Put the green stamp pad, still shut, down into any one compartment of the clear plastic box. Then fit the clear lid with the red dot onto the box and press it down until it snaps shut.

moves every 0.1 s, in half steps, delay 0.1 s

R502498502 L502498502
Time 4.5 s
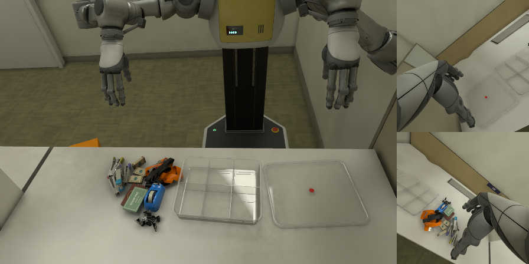C544 R430621429500600500489500401104t509490633i525612635m507613635r489613631e384595525 L571613396500600500511500599104t509510633i525388635m506387635r489387631e636621444

R502492502 L502492502
R502478502e501486494 L502480502e498482500
R502460502e501468494 L504462503e500464500
R504448503e501458494 L504450503e500454500
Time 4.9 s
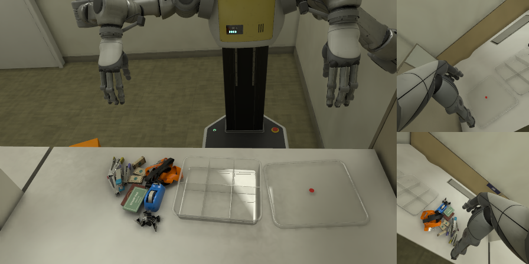C544 R430619429500600500489500401104t509490633i525612635m507613635r489613631e384594525 L571610396500600500511500599104t509510633i525388635m506387635r489387631e636619444

R503450505e502460492 L504450503e498454500
R502456502e501460494 L502456502e500458500
R502472500e501472496 L502472502e502472502
hold
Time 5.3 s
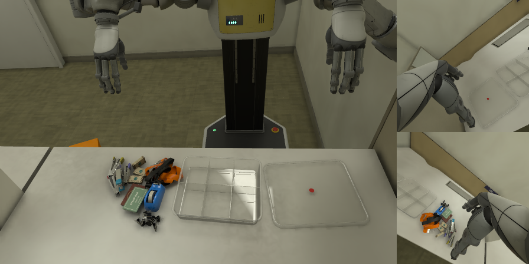C544 R430609429500600500489500401104t509490633i525612635m507613635r489613631e384585525 L571601396500600500511500599104t509510633i525388635m506387635r489387631e636610444

hold
hold
hold
R501496504
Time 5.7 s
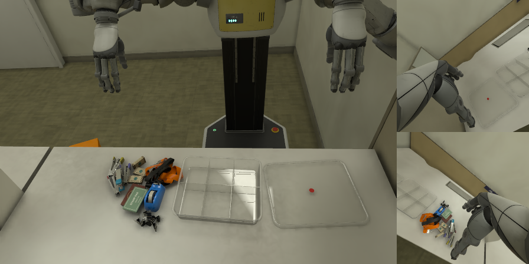C544 R430609429500600500489500401104t509490633i525612635m507613635r489613631e384583525 L571600396500600500511500599104t509510633i525388635m506387635r489387631e636608444

Lm500501500
Li498500500m499513501r500507501
Li495500500m499546486r499535497
Li493500500m499557464r500565471
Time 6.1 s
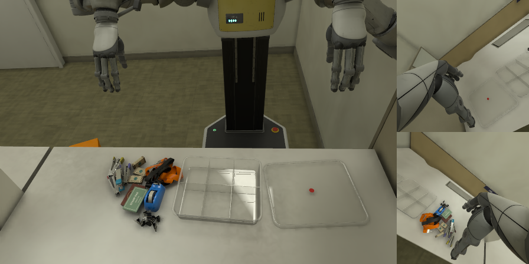C544 R430609429500600500489500401104t509490633i525612635m507613635r489613631e384582525 L571600396500600500511500599102t509510633i524387635m506397636r489392632e636608444

Li494500500m501545452r501556448
Li498500500m501519465r503529447
Li498500500m501505485
Li499500500m501502492
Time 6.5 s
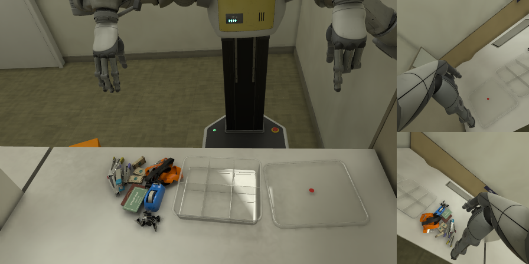C544 R430609429500600500489500401104t509490633i525612635m507613635r489613631e384583525 L571600396500600500511500599074t509510633i518388634m506452587r489456577e636608444

Lm500501494r500500497
Rm500499500
Ri498500500m499487501r500493501
Ri495500500m498454486r499465497
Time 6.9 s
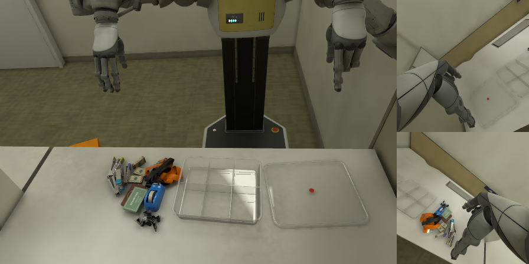C544 R430609429500600500489500401104t509490633i525612635m507612635r489613631e384583525 L571600396500600500511500599073t509510633i516388634m507453580r490456572e636608444

Ri493500499m499443464r500436470
Ri494500499m501455452r500442450
Rm501480464r503471447
Rm501495484
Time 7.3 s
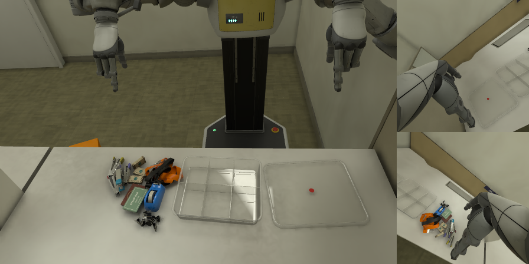C544 R430609429500600500489500401075t509490633i517612634m506550593r489544592e384582525 L571600396500600500511500599073t509510633i516388634m506453580r490456572e636608444

Rm501498493r500501489
Rm501500495r500500497
Rm500500496
R501506496498496502500t501504501i500492502
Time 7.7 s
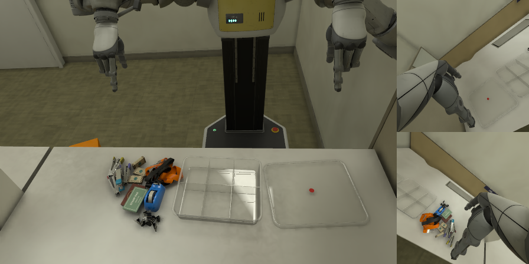C544 R430609429500600500489500401073t509490633i517612634m507547581r489543572e384582525 L571600396500600500511500599073t509510633i516388634m506453580r490456572e636608444

R500528478495484507500t501508501i499489502
R500548461491474513500t502510500i500487501
R500558451489470516500t502510500i500489500
R500560451487468516500t502510500i500490500
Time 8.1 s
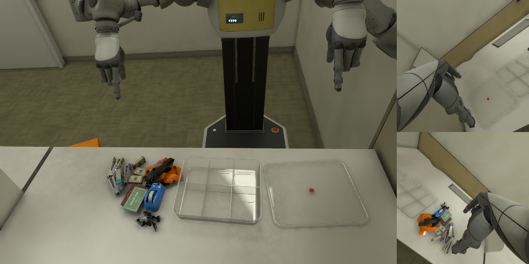C544 R430616423494600496501496400057t510500634i516599636m506547580r489543572e384587523 L571600396500600500511500599073t509510633i516388634m506453580r490456572e636608444

R499560453487468516500t502510500i500491500
R499560453487468516500t502510500i500496500
R499560453487468516500t501504500i500497500
R498562451487468516500t501503500
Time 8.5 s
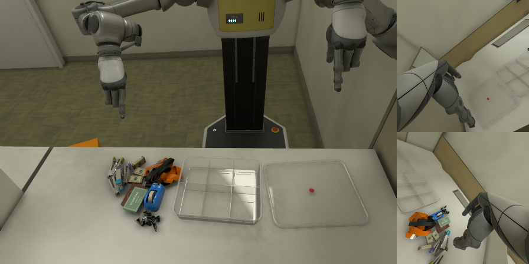C544 R429628412486598486525489404040t512512634i516589636m506547580r489543572e385597519 L571600396500600500511500599073t509510633i516388634m506453580r490456572e636608444

R497562453487468516500t500504500i500494500r500500499
R497562453487468516500t500498500i500500499r500501500
R497560453487468516500t500501500i500501500
R498558451486468518500i500502500
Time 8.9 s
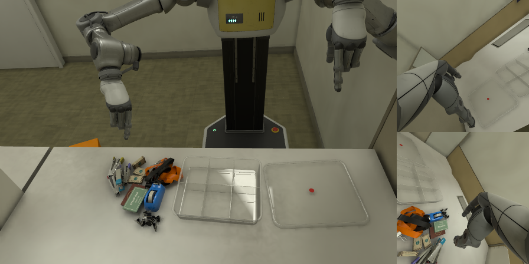C544 R428641401480594474547486413038t512513634i516587635m506547580r489544571e388606516 L571600396500600500511500599073t509510633i516388634m506453580r490456572e636608444

R498558451487468516500t500501500
R497560453487468516500
R497560453487468516500r500499500
R495560452487466516500
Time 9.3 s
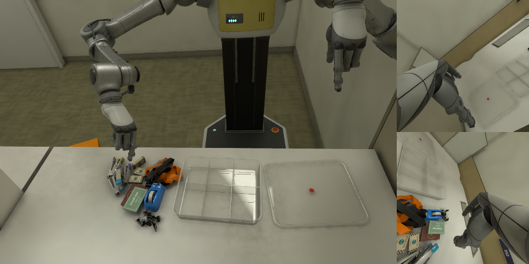C544 R427653391477589461567486427037t513514634i516588635m506547580r489544572e391612511 L571600396500600500511500599073t509510633i516388634m506453580r490456572e636608444

R495560452487466516500
R495560452487468516500
R498558451489468516500
R495558452489468516500
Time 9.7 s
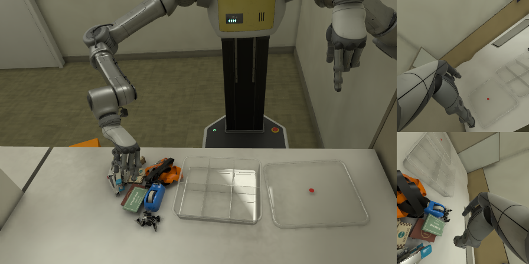C544 R426666380478583449583489446038t513514634i516588635m506547580r489543572e395615503 L571600396500600500511500599073t509510633i516388634m506453580r490456572e636608444

R495558452489468516500
R496552458489472514500
R499528475
R501508494497494504500
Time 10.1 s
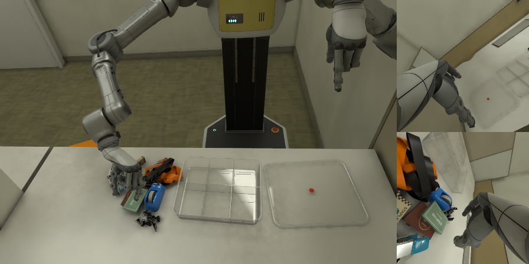C544 R425678370482577439594494465038t513514634i516588635m506547580r489543572e401617493 L571600396500600500511500599073t509510633i516388634m506453580r490456572e636608444

hold
hold
R502496502
L502500500
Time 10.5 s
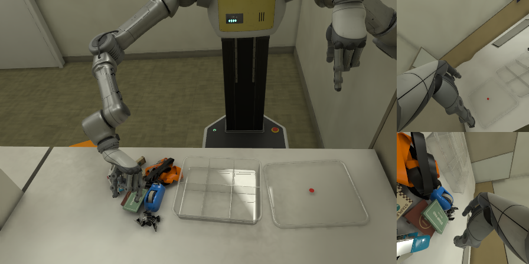C544 R425678370482577438594495466038t513514634i516588635m506547580r489543572e402618492 L571600396500600500511500599073t509510633i516388634m506453580r490456572e636608444

hold
R504494503
hold
hold
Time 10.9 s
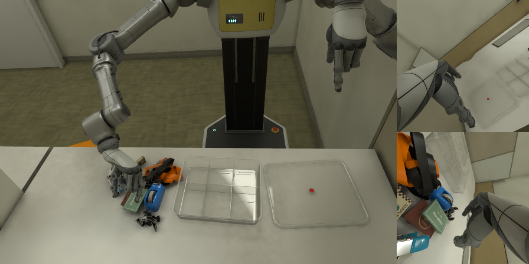C544 R425678370482577438594495466038t513514634i516588635m506547580r489543572e402618492 L571600396500600500511500599073t509510633i516388634m506453580r490456572e636608444

hold
R500520502 Lt501496501i500502501
R500542502 Lt501492501i500506501
R501550504 Lt502490501i500509501
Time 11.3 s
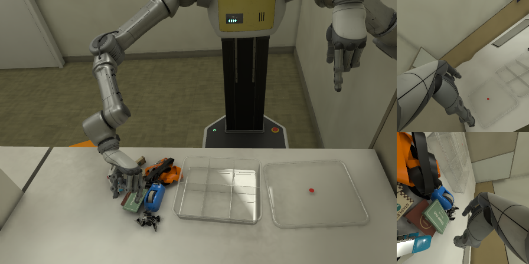C544 R425681370482577438594495466038t513514634i516588635m506547580r489543572e402619492 L571600396500600500511500599070t509508634i517390635m506453580r490456572e636608444

R502542502 Lt502490500i500509500
R502536502 Lt502491500i500509500
R502532502500500502500 Lt502491500i500510500
R502526502 Lt502490500i500510500
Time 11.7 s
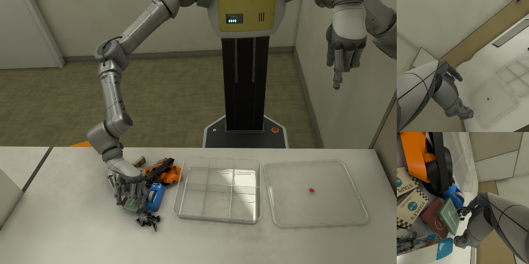C544 R425690370482577438594495466038t513514634i516588635m506547580r489543572e406624491 L571600396500600500511500599051t511495634i517402636m506453580r490456572e636608444

R502518502 Lt502490500i500511500
R501508504 Lt502491500i500511500
Lt502491500i500506500
R501504504 Lt500491499i500510499m500500499r500500499
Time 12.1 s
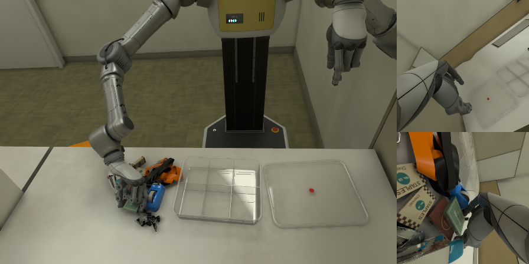C544 R425693370482576438594495466038t513514634i515588635m506547580r489543572e407627491 L571600396500600500511500599032t513483634i517416636m506453580r490456572e636608444

Lt499504500i499501500m500499500r499500500
Lt500503500i500502500m500500501
Lt500500501m500500501
Ri502499500 Lt501487498i501513498m500500499r501500499
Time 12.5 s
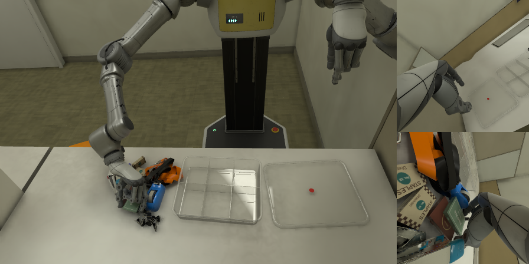C544 R425693369482576438594495466038t513514634i515588635m506547580r489543572e407627490 L571600396500600500511500599029t513482634i516420635m507453580r489456571e636608444

Lt502472494i503527493m500500497r501500497
L501496504t500498500i499500500m500500501r501500500
Lt498510501i498487502m500500502r500500501
Ri502499501 Lt497515503
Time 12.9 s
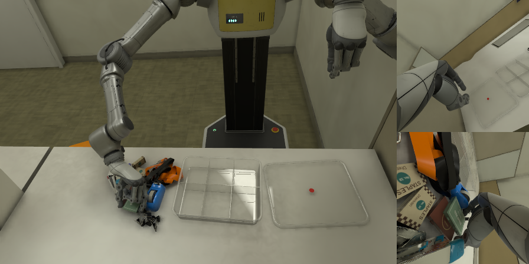C544 R425693369482576438594495466038t513514634i516588635m506547580r489543572e407627490 L571600396500600500511500599008t516467633i517432634m507453579r490457570e636608444

hold
hold
Rt500501500i500496500
Rt500503500
Ri500496500
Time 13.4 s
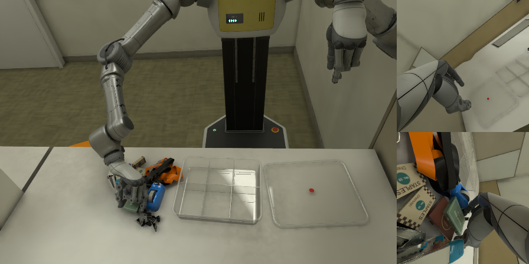C544 R425693369482576438594495466038t513514634i516588636m506547580r489543572e407627490 L571600396500600500511500599025t514478634i516420635m507453580r489456571e636608444

Ri500495500
Rt500502500i500495500
Ri501494500
Rt501503500i501494500
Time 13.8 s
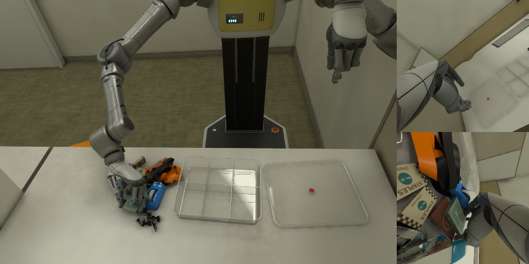C544 R425693370482577438594495466033t513516634i515584636m506547580r489543572e407627491 L571600396500600500511500599025t514478634i516420635m507453580r489456571e636608444

Rt500499500i501498500
Rt500503499i501495499m500500499r500501498
Rm500500497r500500497
Rt500505500m500500496r500500497
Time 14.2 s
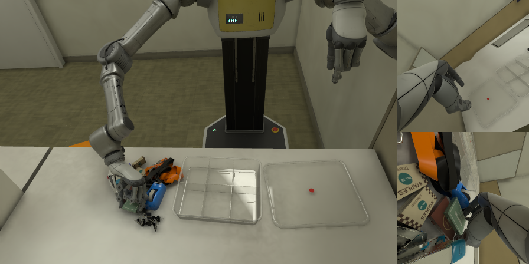C544 R425693370482577438594495466032t513516634i516582636m506547580r489543571e407627491 L571600396500600500511500599025t514478634i516420635m507453580r489456571e636608444

Rr500500497
Rm500500497
Rr500501498
hold
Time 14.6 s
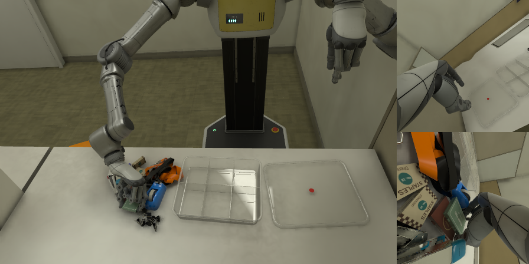C544 R425693370482577438594495466031t513517634i516581635m507547576r489544567e407627491 L571600396500600500511500599025t514478634i516420635m507453580r489456571e636608444

hold
R503484505
R505472507e490478498
R505464507e487476502
R502464509
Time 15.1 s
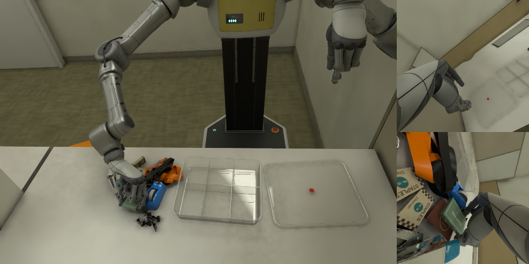C544 R425690370482577438594495466031t513517634i516581635m507547574r489544566e406625491 L571600396500600500511500599025t514478634i516420635m507453580r489456571e636608444

R504466511
R506468513
R507470516
R507472518
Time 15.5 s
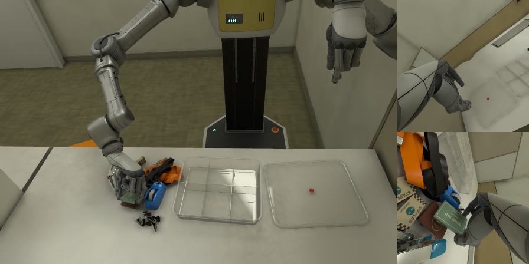C544 R426684372481577438594495466031t513517634i516581635m507547574r489544566e402621493 L571600396500600500511500599025t514478634i516420635m507453580r489456571e636608444

R506480511
hold
hold
Rt502505500i500496500r500500499
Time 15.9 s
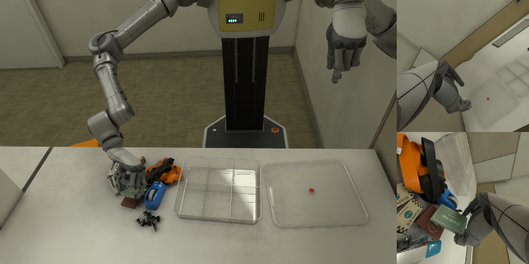C544 R426681374482576438594495466030t513517634i516581635m507547574r489544566e400619495 L571600396500600500511500599025t514478634i516420635m507453580r489456571e636608444

Rt502507499i500494499
Rt502513498i501487498m500500499
Rt503520496i502479496m500501497r500501498
Rt503521496i503478495m500500497r500501497
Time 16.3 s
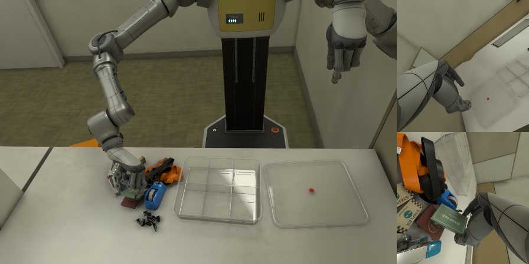C544 R426681374482577438594495466028t513519634i516580635m507547574r489544565e400619495 L571600396500600500511500599025t514478634i516420635m507453580r489456571e636608444

R502494502t503522496i503478495m500500497
R504482503t503522496m500500497r500501498
R505462503t503522496i502478495r500501498
R513440505t503522496m500501498
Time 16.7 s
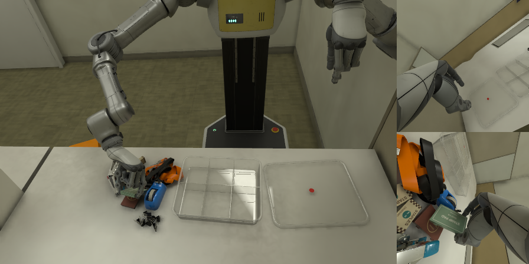C544 R427679374482576438594495466028t513519634i517579635m507548569r489546562e400618496 L571600396500600500511500599025t514478634i516420635m507453580r489456571e636608444

R523426509502500498500
R552432514504498499500
R578450520506494499500
R602472522507492497500
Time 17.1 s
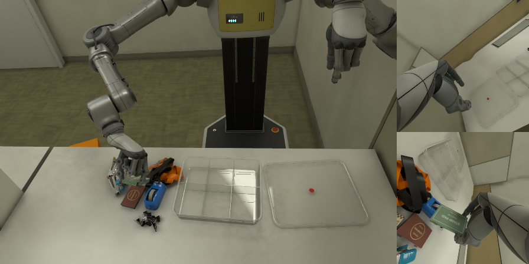C544 R434667376483578440594496467028t513519634i516579635m507549568r489546561e397612497 L571600396500600500511500599025t514478634i516420635m507453580r489456571e636608444

R607488523509490496500
R611496526509490498500
R611496526509490498500e524514470
R613498527509490498500e527512467
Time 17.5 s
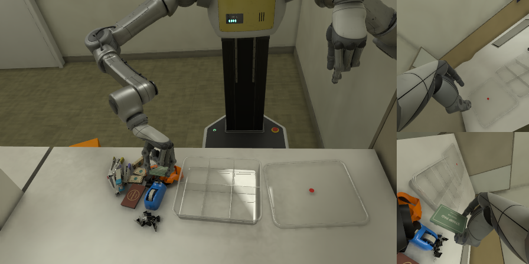C544 R455665381487581443596496473028t513519634i516579635m507549568r489546561e400614493 L571600396500600500511500599025t514478634i516420635m507453580r489456571e636608444

R611496526509490498500
R613500527509490496500
R609502526509490498500
R597506523507492497500
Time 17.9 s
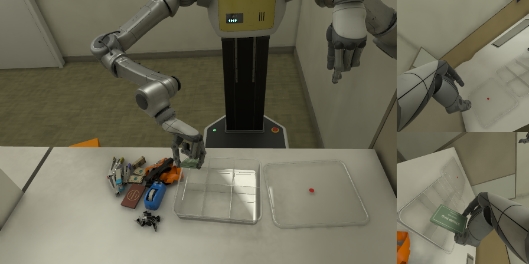C544 R478665386493585448598495479028t513519634i516579635m507549568r489546561e405617487 L571600396500600500511500599025t514478634i516420635m507453580r489456571e636608444

R584508521504494499500
R570516518502498498500
R560520516
R538514512
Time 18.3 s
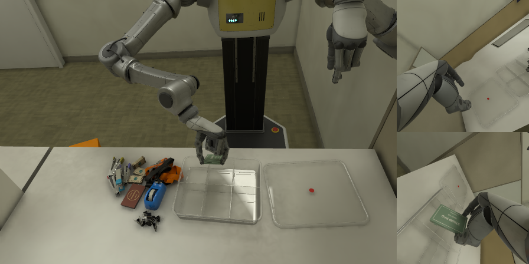C544 R495668390495587450598495482028t513519634i516579635m507549568r489546561e412622482 L571600396500600500511500599025t514478634i516420635m507453580r489456571e636608444

hold
hold
hold
hold
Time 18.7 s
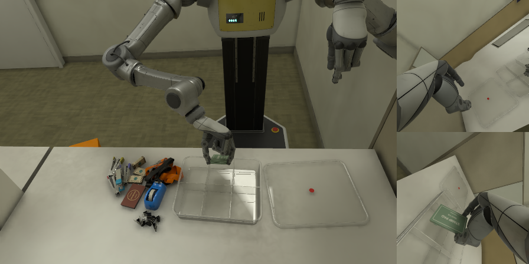C544 R498669390495587450598495482028t513519634i516579635m507549568r489546561e415626481 L571600396500600500511500599025t514478634i516420635m507453580r489456571e636608444

hold
R500500502
hold
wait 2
R500518502496500501500
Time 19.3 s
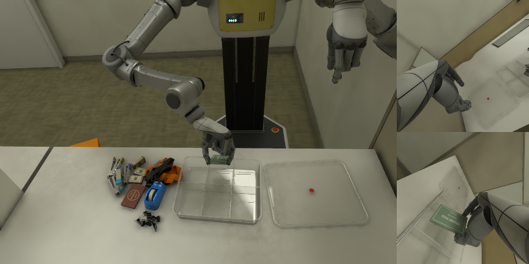C544 R498669390495587450598495482028t513519634i516579635m507549568r489546561e415626481 L571600396500600500511500599025t514478634i516420635m507453580r489456571e636608444

R500540502491500502500
R500550502491500502500
R500546502
R500540502
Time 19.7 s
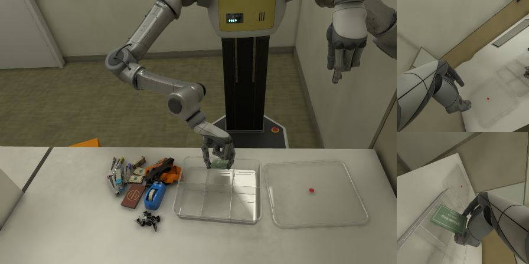C544 R498676390494585447598496482028t513519634i516579635m507549568r489546561e416631483 L571600396500600500511500599025t514478634i516420635m507453580r489456571e636608444

R502536502
R502528502
R500520502
R500508502
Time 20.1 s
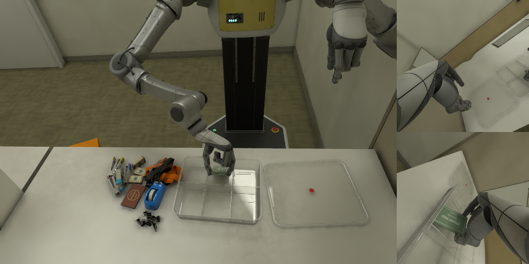C544 R498684390494584446598496482028t513519634i516579635m507549568r489546561e418635484 L571600396500600500511500599025t514478634i516420635m507453580r489456571e636608444

hold
hold
hold
Rt502512498i501489498 L501516496e517498507
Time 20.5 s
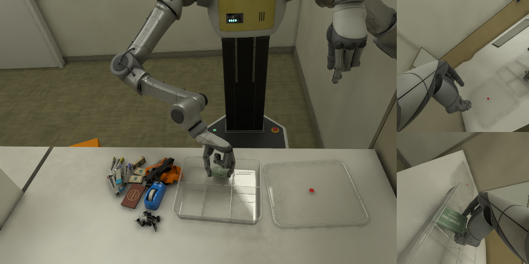C544 R498685390494584446598496482028t513519634i516579635m507549568r489546561e418636485 L571600396500600500511500599025t514478634i516420635m507453580r489456571e636608444

Rt500501500i500499500 L500532490500498500500e528492512
Rt500499500i500501500 L500540488e534490515
R500494502 L498540487e530492514
R500468502t500499500i500501500 L498540487500498502500e528490514
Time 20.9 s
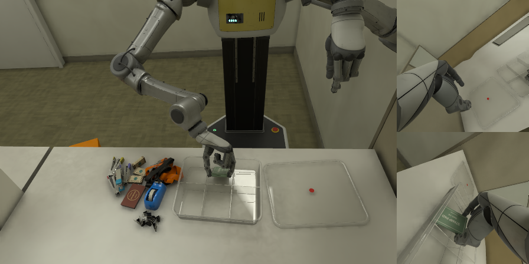C544 R498685390494584446598496482031t513517634i516581636m507549568r489546561e418636485 L571606394501600500510499599025t514478634i516420635m507453580r489456571e641607446

R500440502 L498540487e520490510
R500424502t499496500i500505500m500500501r500500501 L500540488498496502500e515502509
R505422505500502500500i500505500m500499506r500498505 L507538487
R513428509503508496500t500498500m500498508r500499506 L509542487
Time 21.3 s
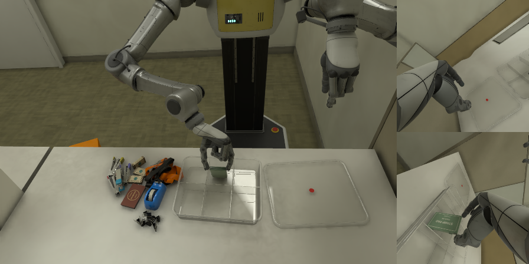C544 R497674390494584446598495482035t513515634i516584636m507548569r489546561e416631483 L569615390501600500509500600025t514478634i516420635m507453580r489456571e645605448

R522438514507514493500t500501500m500499508r500499506 L513544488500498502500
R527464520511522488500m500500506r500499505 L511546486
R526486524513528486500r500499504 L507544483500498500500
R527502528515532485500m500500502r500499503 L505544485500496500500
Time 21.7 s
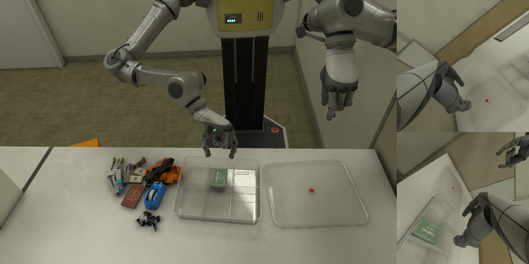C544 R500664393494587451595490470036t513515634i516587636m507547578r489544569e416629482 L570624388500600500508500600025t514478634i516420635m507453580r489456571e646610450

R527504528515532485500m500500501 L503542484
R525506527513532484500 L501544486
R523506529513532484500 L501542486500498500500
R521506529513532484500 L500540488
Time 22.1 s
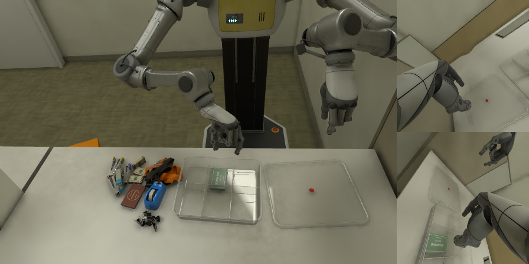C544 R505665399494592462584484448036t513515634i516587636m507547580r489543571e420638485 L571633384500600500506500600025t514478634i516420635m507453580r489456571e645615451

R522508531513532484500 L498540487498498500500
R522508531513532484500 L496542487498498500500
R523506529513532484500 L498540487
R523506529513532484500 L498540487500498500500
